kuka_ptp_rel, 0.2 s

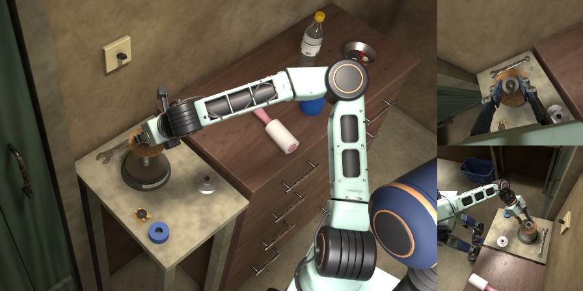R joints -117 -57 -95 115 -98 65 -95, 603 -102 1046, 53 -25 -81, -43 -90 0, 40. Torso joints 389. Camera 82 629 2141, 25 -58 -78, -86 -51 10

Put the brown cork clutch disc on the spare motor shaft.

PTP_REL {A1 -0.66, A2 -0.36, A3 -0.75, A4 -0.39, A5 -0.53, A6 -0.18, A7 0.22}
GRIP(27.8)
